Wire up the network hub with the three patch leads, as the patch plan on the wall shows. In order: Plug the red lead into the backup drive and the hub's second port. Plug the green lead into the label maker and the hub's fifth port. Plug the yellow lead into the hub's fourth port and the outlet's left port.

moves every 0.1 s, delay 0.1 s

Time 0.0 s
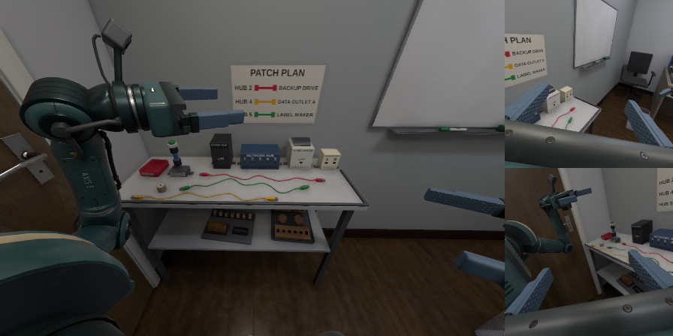C534 R561540289413507549549503587110e600601225 L488513334586506551550514414110e415580313

hold
B503499503
B512498510
B524497519
B536495529
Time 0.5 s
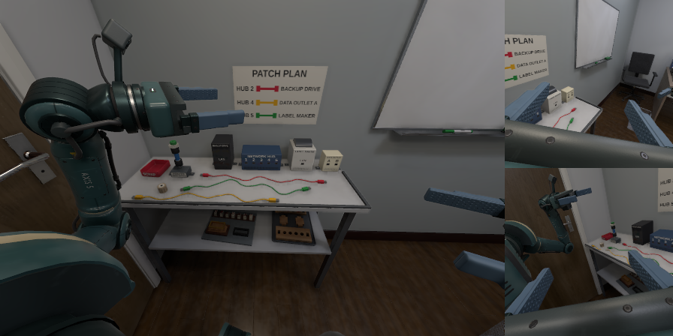C534 R561540289413507549549503587110e600601225 L488513334586506551550514414110e415580314

B547494538
B555493545
B561493550
B565493553
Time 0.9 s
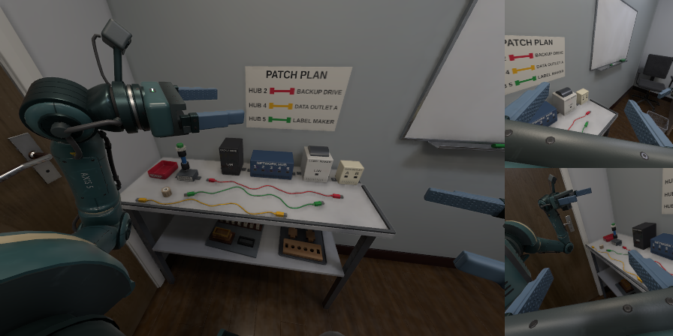C534 R561540289413507549549503587110e598601220 L488513334586506551550514414110e415580312

B567493554
B566493553
B562493551
B556494547
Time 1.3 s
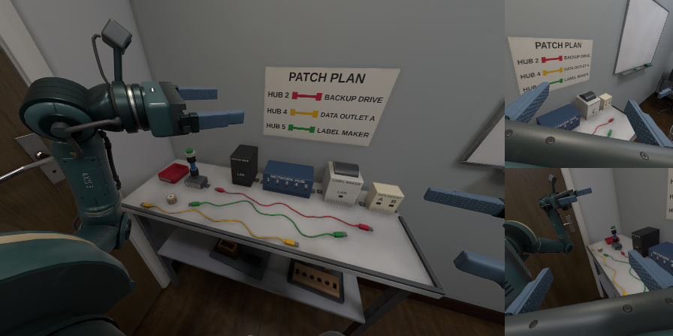C534 R561540289413507549549503587110e598601220 L488513334586506551550514414110e414580312

B549494540
B539495532
B528496523
B516498514
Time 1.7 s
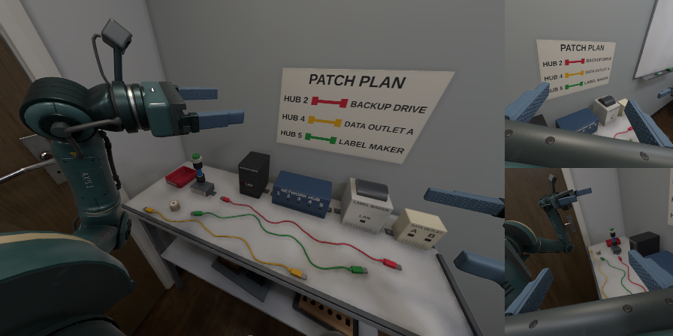C534 R561540289413507549549503587110e599601223 L488514334586506551550514414110e414580312

hold
hold
hold
hold
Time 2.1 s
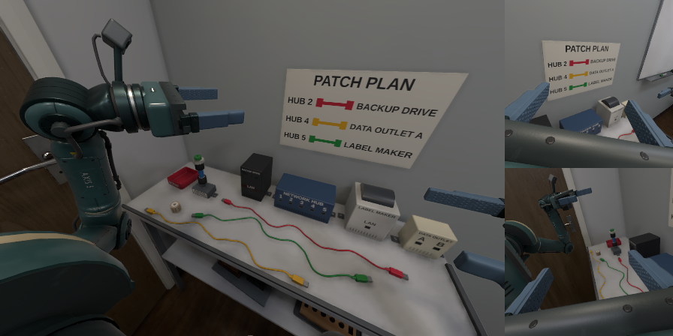C534 R561540289413507549549503587110e600601225 L488513334586506551550514414110e415580313

hold
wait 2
R500498500 L500498500
R500493500e500493500 L500493500e500493500
R500487500e499486499 L500487500e500487499
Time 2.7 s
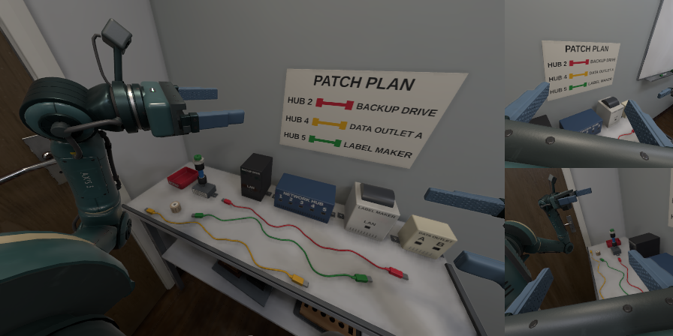C534 R561539289413507549549503587110e600600225 L488513334586506551550514414110e415579314

R500481500e499481499 L500481500e500482499
R500477500e501478501 L500477500e500477501
R500472500e504475503 L500472500e499471504
R500475500e502476502 L500475500e499474503
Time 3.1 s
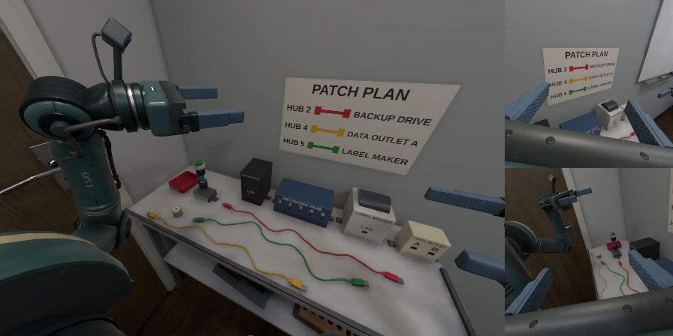C534 R561539289413507549549503587110e600601226 L488513334586506551550514414110e415580314

R500478500e500479500 L500478500e500478500
R500480500e499479499 L500480500e501480499
R500479500e500479499 L500479500e500479500
R500478500e500479500 L500479500e500478500
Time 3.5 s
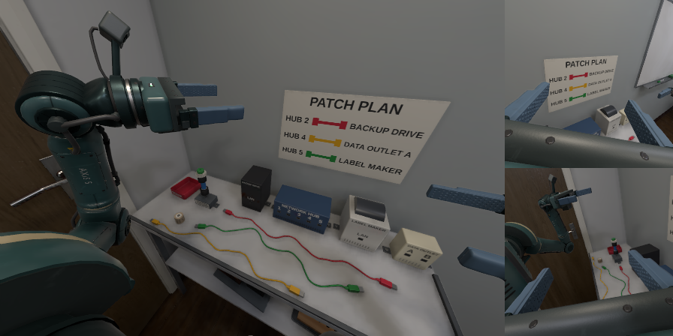C534 R561538289413507549549503587110e601600226 L488512334586506551550514414110e414578314

R500478500e500478501 L500478500e500478501
R500480500e499479500 L500479500e500480500
R500480500e499480499 L500480500e500480500
R500479500e500479500 L500480500e500480500
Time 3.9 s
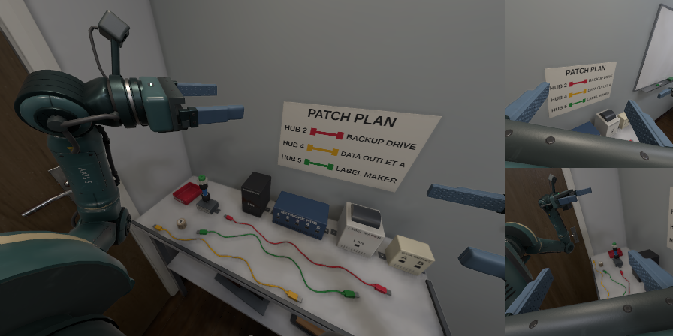C534 R561538289413507549549503587110e601600226 L488512334586506551550514414110e414578314

R500479500e500479500 L500480500e500480500
R500479500e500479500 L500479500e500479500
R500480500e499479499 L500479500e500479500
R500479500e500479500 L500479500e500479500
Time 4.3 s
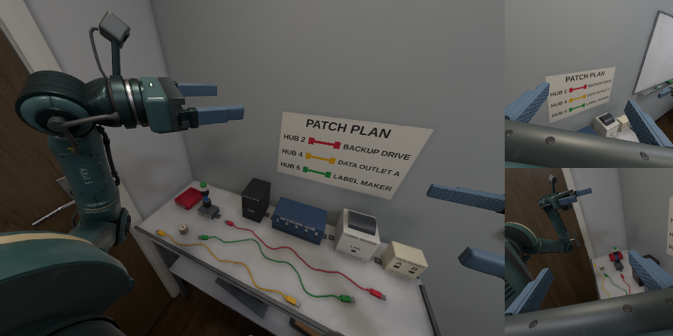C534 R561538289413507549549503587110e601599226 L488512334586506551550514414110e414577314

R500480500e499480500 L500480500e500480500
R500482500e498481498 L500482500e501483498
R500487500e496484496 L500487500e501488495
R500493500e497491497 L500493499e501493496
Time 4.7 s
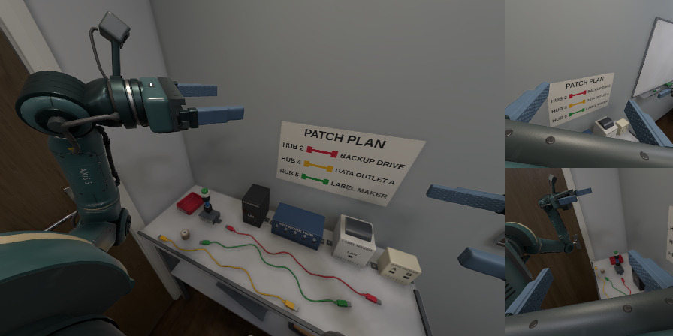C534 R561538289413507549549503587110e601600226 L488512334586506551550514414110e415579314

L500497500
hold
R500499500
hold
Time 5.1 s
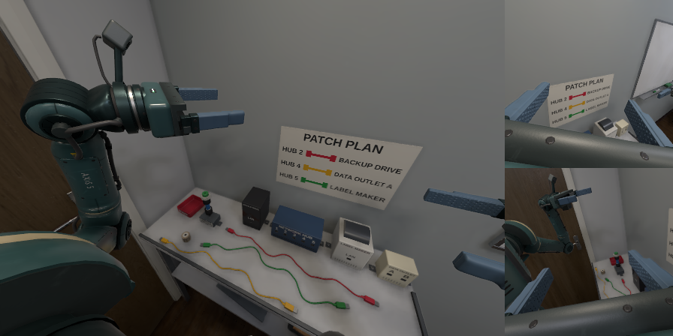C534 R561540289413507549549503587110e600601225 L488514334586506551550514414110e415580313

hold
Re506496493
Re517489481
Re525483472
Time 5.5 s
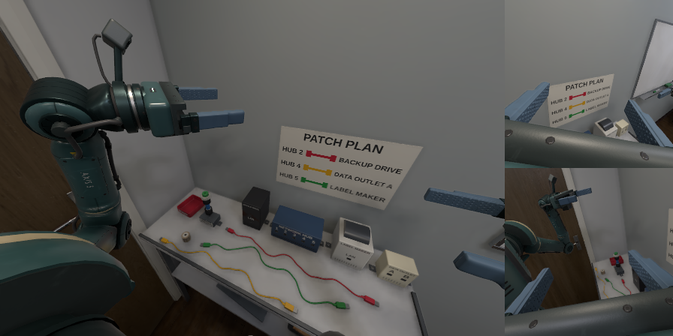C534 R561540289413507549549503587110e601601224 L488514334586506551550514414110e415580313

Re526479470
Re524477471
Re523475473 L500500500
R500500500e521473475
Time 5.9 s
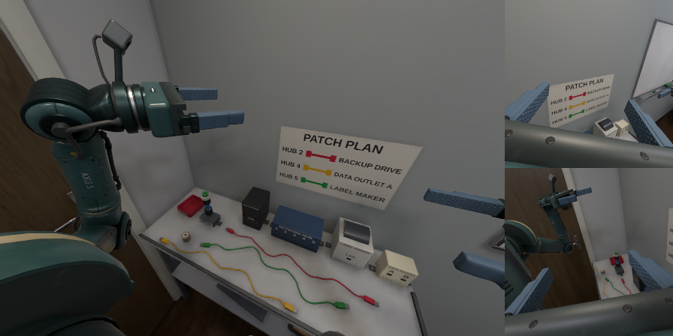C534 R561540289413507549549503587110e611592212 L488514334586506551550514414110e415580313

Re520471476
R501500500e518470478
Re516470480
R501501500e514469482
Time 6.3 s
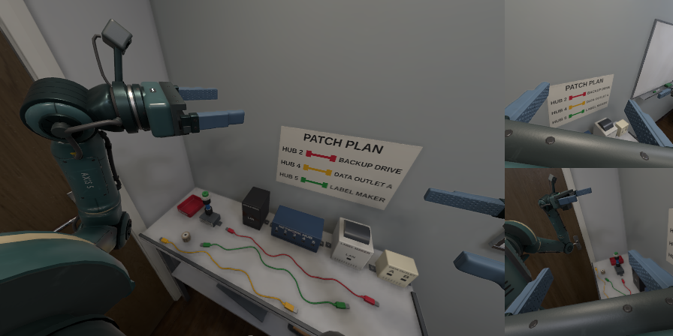C534 R561540289413507549549502587110e620580202 L488513334586506551550514414110e415580313

R501504503499502501500e508479487 L500504505499500500500
R503509508498504502500e501494493 L501509511498501499500
R506516514498506504500e496506496 L501518521498502498500
R509524520498509505500 L502527529497502498500
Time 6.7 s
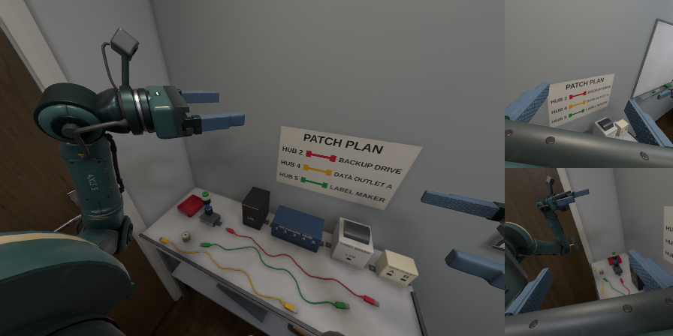C534 R562542291415506552552505585110e623572197 L488516337587506550549512414110e415583312

R510530524497512506500 L502534535496501497500
R511534526497514507500 L501538538496500495500
R513536526497515508500 L499542537497499494500
R513538525497516507500 L498545535497498494500
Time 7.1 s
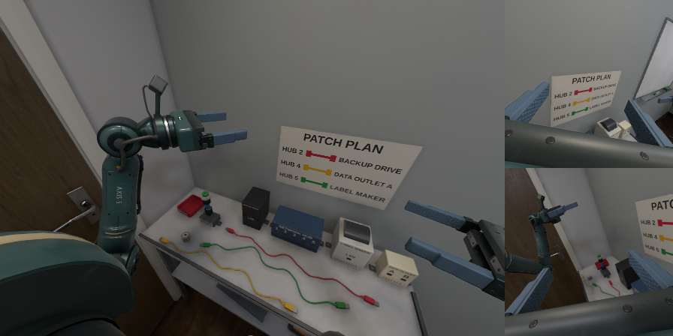C534 R567557303427500568567515573110e618580194 L489533354587503548548504412110e422599299

R514539523496517507500 L498547532497497493500
R515540521496518507500 L497548529498495493500e520525466
R515542519496519507500 L495550525498493493500
R515543516496521507500 L494552521497492493500
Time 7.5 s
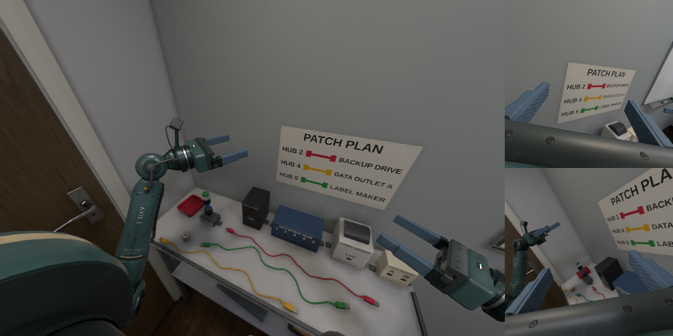C534 R573574312447497584581526552110e612587192 L487553366584496554554496416110e429609284

R515544513496522507500 L493554517496490493500
R516545511495523507500 L493554513496488493500
R516545509493524507500e510491506 L492555510495486494500e525512459
R517545507492525507500e513490512 L490555507494484495500e527509460
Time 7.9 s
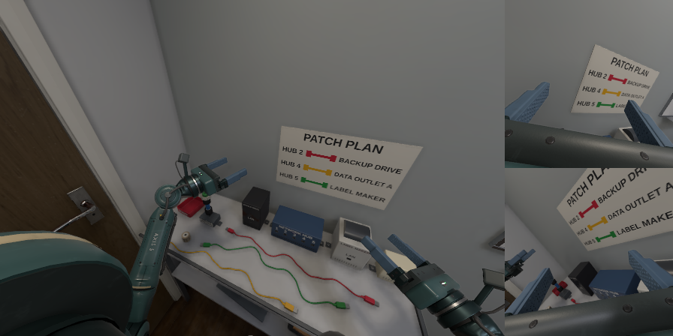C534 R579591317473498596589537526110e609590190 L484574372575491565564486425110e435614272

R518546504491526506500e505501514 L489554504493482496500e527506461
R515543501490526505500 L489551501492482497500e527503464
R510530500492518503500 L492535500494487499500e507500477
R504514500496508501500 L496515500e477498492
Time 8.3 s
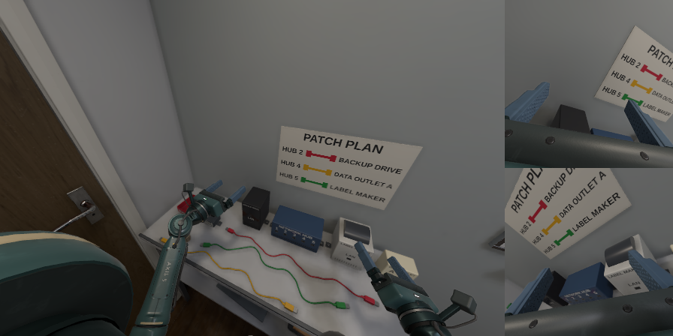C534 R585609319508510599588546488110e610590195 L480596373556495583579475444110e446617256

Le459496503
Le456494506
L501500500e459491508
Le463490509
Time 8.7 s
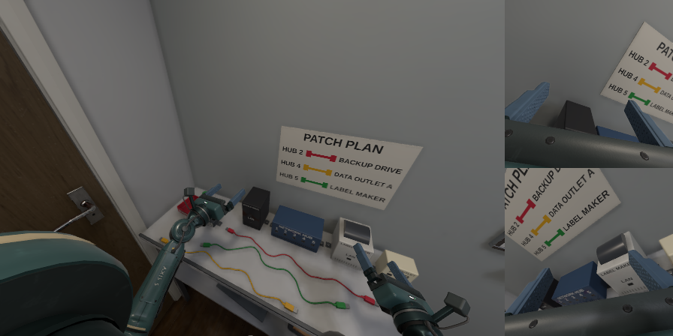C534 R585610319511511599588545484110e609592196 L479597373554496584581475447110e433615255

L500501500e468490509
Le474491508
L500500500500499500500e479491508
Le483492507
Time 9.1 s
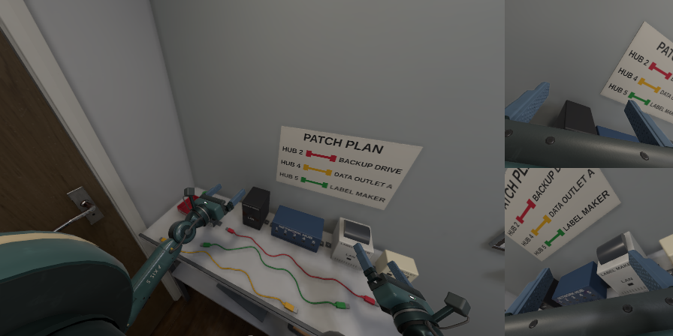C534 R585610319511511599588546485110e609592196 L480598373554496584581475447110e420611259

R500500500500500500460 L500500500500500500460
R503509499497506501460 L497511499497495499460e511505491
R508523498493516503460 L493528497494488499460e545518471
R510533497490523504465 L491540496491482500465e572521460
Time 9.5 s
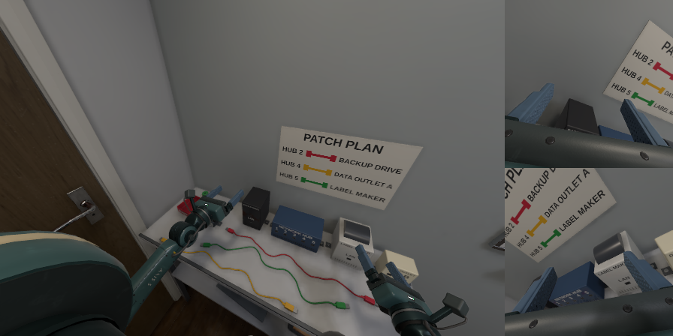C534 R586613319517514597586546478093e609593197 L479601373550498587583474452093e417610259

R510534496488524504500 L492543495489480501500e581514462
R508532495487524504500 L495532495491485501500
R507531494487524504500 L498515497
R504522495490518503500 L498503500499498500500
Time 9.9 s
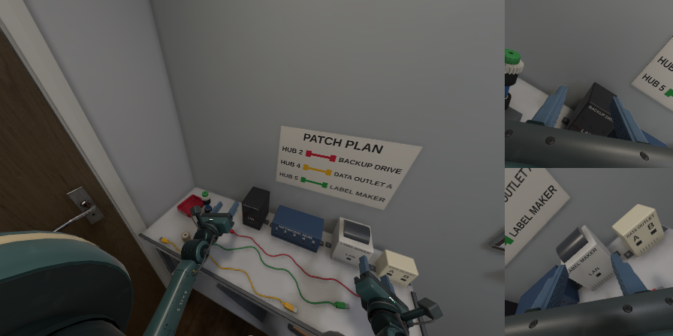C534 R590627317548532582569544443062e597603203 L476615371529510595592470476063e445616245

R501510497
hold
L501499500
R500500500500500500500
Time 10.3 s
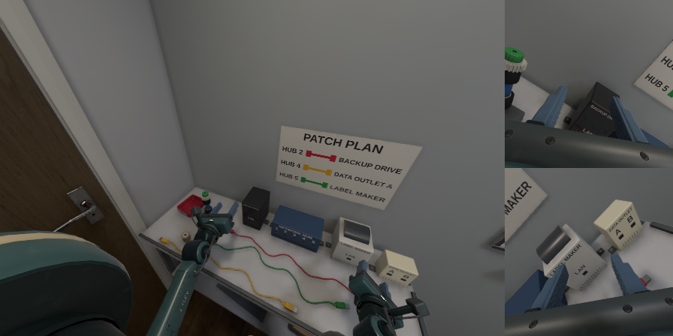C534 R591631316556538574561541432062e591608207 L476616371528510596592470476063e447616244

L501499500501500499500
R501500500499501500500 L501499500503501497500
R501501499499502501500 L501499500505501493500
R501502499498502501500 L501498500508500490500
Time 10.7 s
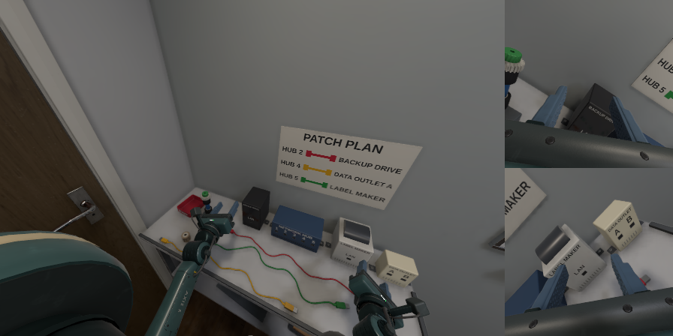C534 R591631316557539573560541431062e591608207 L476615371529507596591467475063e446616245

R502503498498503501500 L501497499509498487500
R504503497497504500500 L498497499508497486500e486499504
R504503497497505500500 L496499499506494487500
R504504497496506501500 L495500499503492489500e511501497
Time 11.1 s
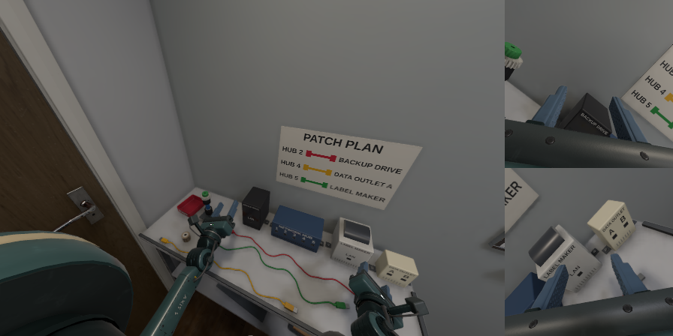C534 R592632315560542568556539427062e590608208 L476614371525490596585454473063e439615246

R504504496496507502500 L496501499501490491500
R505504495495507501500 L497501500500492495500
R503503496496505501500 Le511500498
R502502498498503500500 L499500500500499500500e496500502
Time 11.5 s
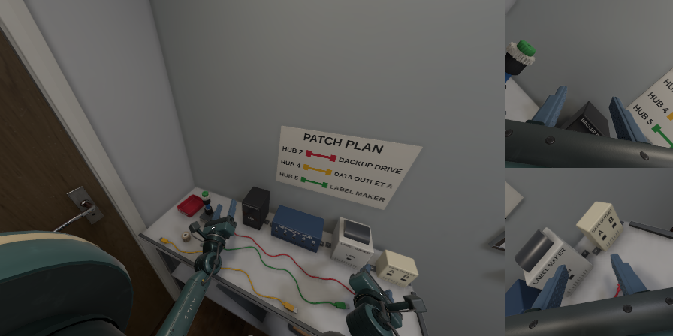C534 R594634313565547560548535420062e587610210 L474615370513486598582446482063e446616244

L500500500e486500505
Le481499507
Le478499508
Le475498511
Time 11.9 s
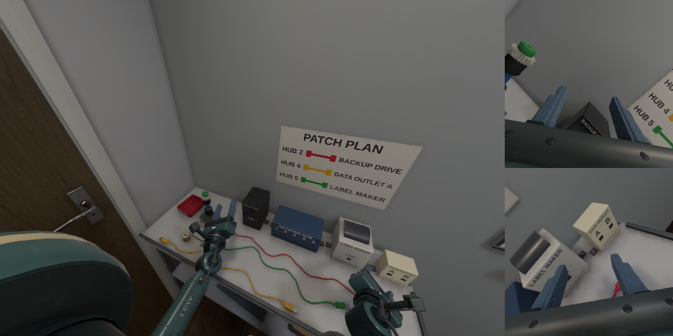C534 R595635313566547558547534419062e586610211 L474615370512486598582446482063e442616246

Le472497514
Le469495517
Le467493520
L500500500e467491524
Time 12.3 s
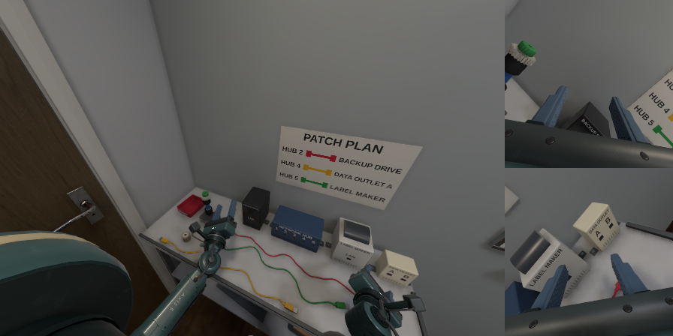C534 R594634313566547558547534419062e586610211 L474615370512486598582446482063e427614253

R500500499500501500500 L499501500499498500500e475491521
R502502497498504501500 L497504500497494500500e496498508
R504505495495507501500 L496506499496490499500e515505496
R505505494494508501500 L496507499495488499500e524509492
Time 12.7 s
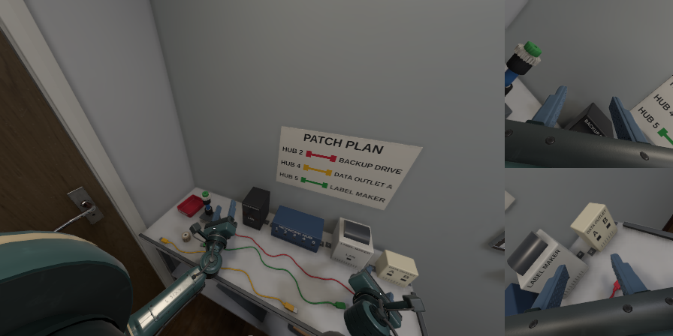C534 R595635312568549555544533416062e586610211 L473616370506489599583445489063e422612258

R505504493494509501500 L496508500494488501500
R505504492494509501500 L496509500493488502500
R504504492493509501500 L496511499492487502500
R503504493493509501500 L496513499491487502500
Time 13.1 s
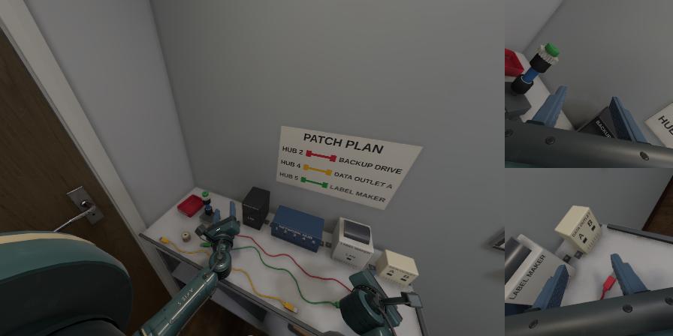C534 R597637309573555541532526409062e582612215 L472619370489498599584446509063e432615255

R503504493494510501500 L497514500490487503500
R502505494494510501500 L497515500488487504500
R501506496494509501500 L498517499487488504500
R501508499494509501500 L499519499486489504500e522501509
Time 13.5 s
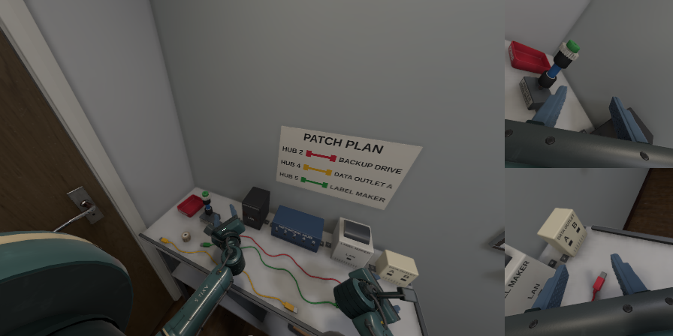C534 R598639306577559525518517403062e578613219 L470625370470513594582453533063e444617255

R500511502494509501500 L499520499485489504500e521500512
R499512505494510501500 L500521499484490505500e521499513
R499513506495510500500 L502522499483492504500e517498516
R499513507496510500500 L503524500483494504500e511498520
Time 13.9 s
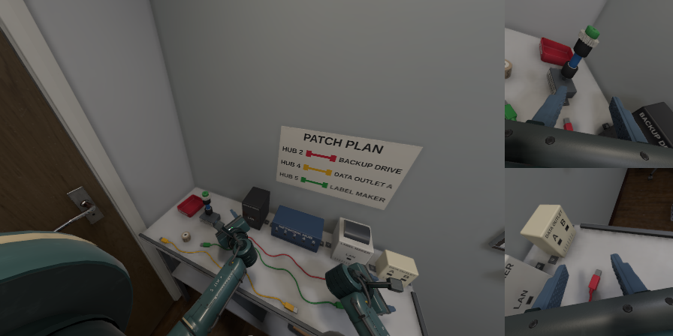C534 R598644307578562509504509401062e573613227 L470634369455530584578468554063e453617259

R498514507496509500500 L505524500482496504500e507498522
R498513507496509500500 L506525500482497504500e507497522
R498510506496508500500 L507523501483499504500
R498508506497507500500 L507521502486501503500
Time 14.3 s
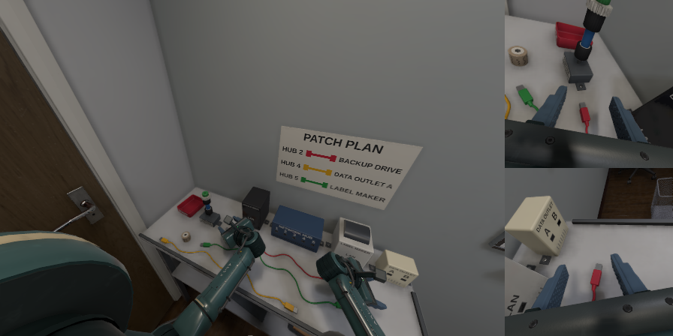C534 R597650310579562494491503400062e568612237 L472645369448548571576488564063e457616268

R498506504498506500500 L507517501488501502500
R499504502499504500500 L505512501492501501500
R500502501499502500500 L503507501495501501500
L502503501498501500500
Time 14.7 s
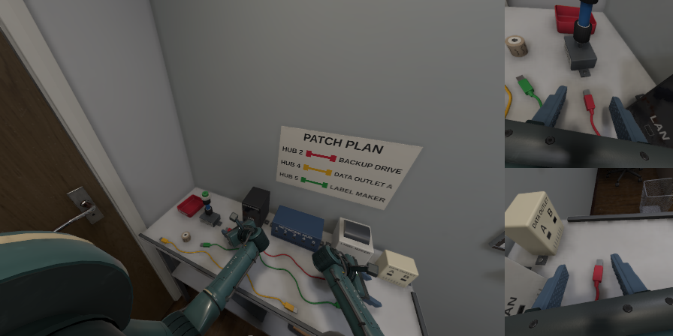C534 R597652311578561487483500401062e565609244 L475651370448556564577500564063e461614273

hold
L500500500
R500500500
hold
R500500500500501500469 L500500500500500500469
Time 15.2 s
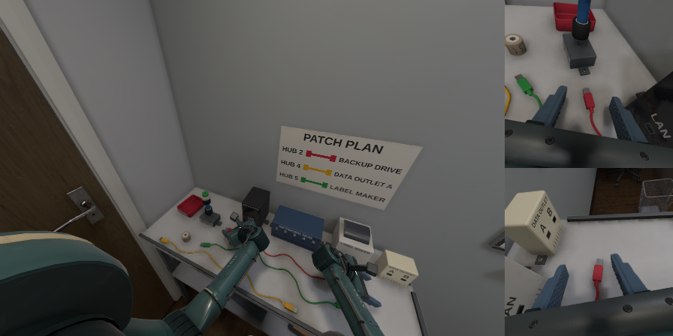C534 R596652311578561486483499401062e564609245 L475652370448557563578500563063e461614273

R501503498500506499500 L498501504500494500500
R503507494500514499500 L495504510499486499500
R504511494501518499500 L495508513499481499500
R502514495501517500500 L496512511499480499500
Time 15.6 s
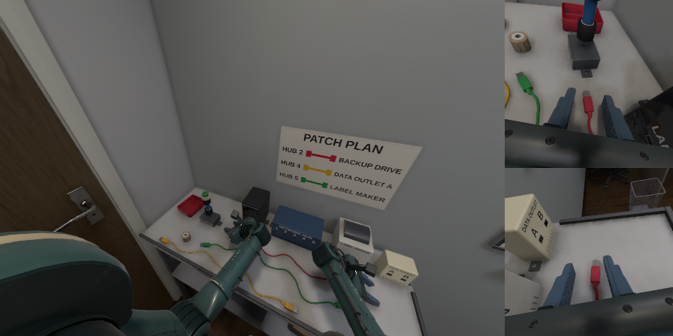C534 R597654310576561476470500405037e563608248 L474653373441558556569500573035e465613277

R500514497500512500500 L498510507500484499500
R500512498500506500500 L499507503500490499500
R500509500 L499504500
R500507500 L500502500
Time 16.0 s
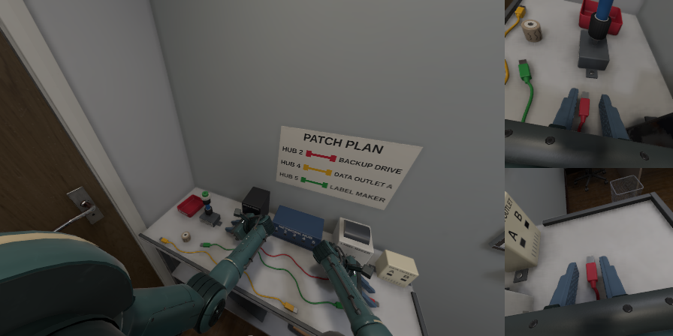C534 R597660309572561465456500410031e561604255 L473657375431559543553500585032e473606289

R500506500 L500502500
R500506500 L500503500
R500506500 L500504500
R500505501 L500503500
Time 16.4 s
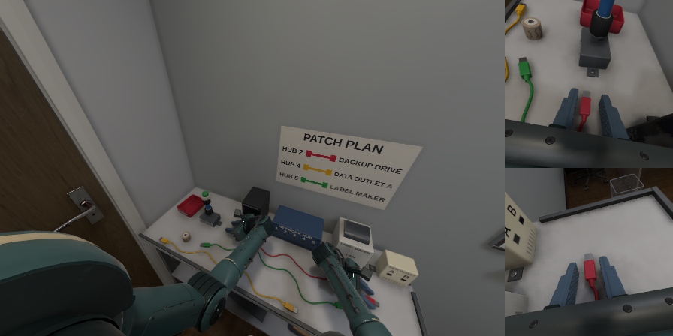C534 R597663309572561466457500410031e560603257 L473658375432559543553500585032e473606289

R500506500 L500502501
R500506500 L500503500
R500505500
R500504500
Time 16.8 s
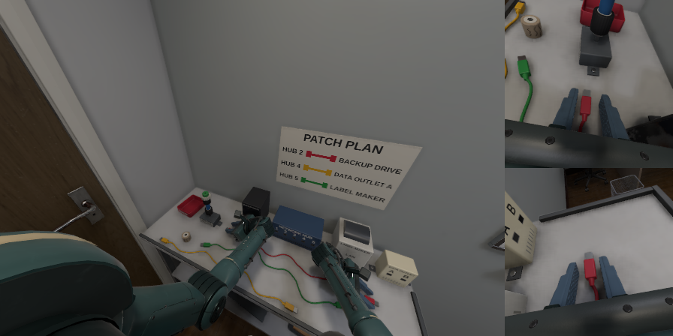C534 R598663309572560465457500410031e560602258 L473659375432559543553500585032e473606290

R500503500 L501500501
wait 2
L500500500
hold
L500502500
